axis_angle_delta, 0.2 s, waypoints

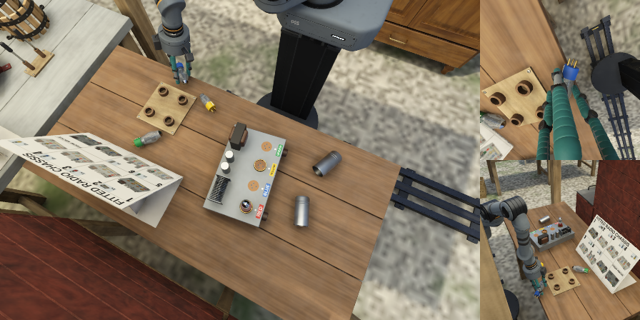R 328 -399 29, 16 -11 -98, -95 -30 -12, 52. Base. Camera 743 122 820, -24 -17 -95, -46 89 -4

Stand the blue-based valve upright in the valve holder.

position: 0.1 0.0 1.9; rotation: 0.10 -0.98 -0.17 3.0; gripper: 4.0
